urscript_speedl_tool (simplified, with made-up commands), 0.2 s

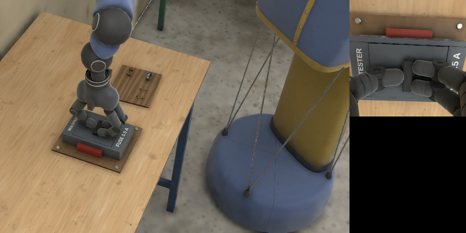R -84 1196 1055, 2 100 1, 94 -2 -33, 10, tips 0 -17 158, 15 15 160, -15 16 160. Base. Camera 1243, 8 73 68, 99 -10 0

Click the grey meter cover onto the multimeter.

speedl(in_tool([-0.002, 0.000, 0.008, -0.05, -0.01, 0.00]), a=5)
rq_move(255)
set_thumb([0.000, 0.000, 0.000])
set_index([0.000, 0.000, 0.000])
set_middle([0.000, 0.000, 0.000])
set_base([0.000, 0.000, 0.00])
